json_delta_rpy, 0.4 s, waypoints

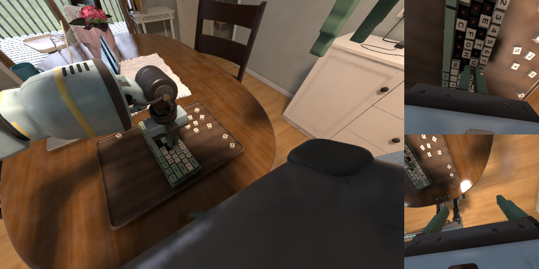R 329 -373 345, 0 0 -100, 0 -100 0, 110. L 483 -73 52, 0 1 -100, 11 -99 -1, 11. Base. Camera 211 -36 428, 53 -29 -79, -48 -88 0

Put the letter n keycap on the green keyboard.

{"right": {"position": {"x": 0.8, "y": -0.4, "z": 0.2}}, "left": {"position": {"x": -27.6, "y": 118.0, "z": 80.8}, "rotation": {"roll": -0.2, "pitch": 0.0, "yaw": 0.0}, "grip": 0.23}, "base": {"forward": 0.1, "left": -0.1, "turn_left": 0.0}}
